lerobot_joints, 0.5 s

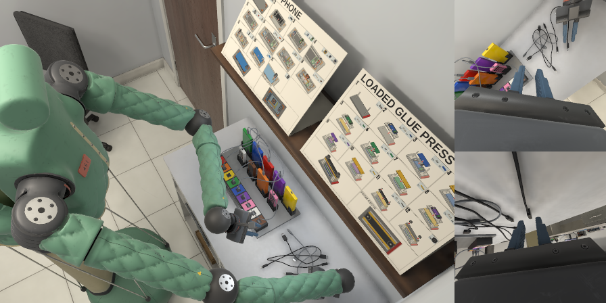R joints 63 22 -93 31 105 -103 22, 840 -334 40, -69 17 -71, -24 -97 0, 23. L joints 51 9 -76 106 11 -104 43, 691 -180 274, 64 8 -76, -39 -82 -42, 23. Torso joints 915. Base. Camera 578 -699 1625, 2 54 -84, 100 -9 -3
{"right_j1.pos": 63.4, "right_j2.pos": 21.7, "right_j3.pos": -92.9, "right_j4.pos": 30.7, "right_j5.pos": 104.9, "right_j6.pos": -103.4, "right_j7.pos": 21.9, "right_grip.pos": 21, "left_j1.pos": 50.8, "left_j2.pos": 9.0, "left_j3.pos": -76.2, "left_j4.pos": 106.4, "left_j5.pos": 11.2, "left_j6.pos": -104.3, "left_j7.pos": 43.3, "left_grip.pos": 21, "t1.pos": 915.5, "forward.pos": 0.0, "left.pos": 0.0, "turn_left.pos": 0.0}

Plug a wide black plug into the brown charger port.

{"right_j1.pos": 61.5, "right_j2.pos": 20.0, "right_j3.pos": -92.4, "right_j4.pos": 27.4, "right_j5.pos": 103.9, "right_j6.pos": -102.5, "right_j7.pos": 19.9, "right_grip.pos": 21, "left_j1.pos": 50.8, "left_j2.pos": 8.9, "left_j3.pos": -76.2, "left_j4.pos": 106.3, "left_j5.pos": 11.2, "left_j6.pos": -104.2, "left_j7.pos": 43.3, "left_grip.pos": 21, "t1.pos": 915.4, "forward.pos": 0.0, "left.pos": -0.1, "turn_left.pos": 0.0}
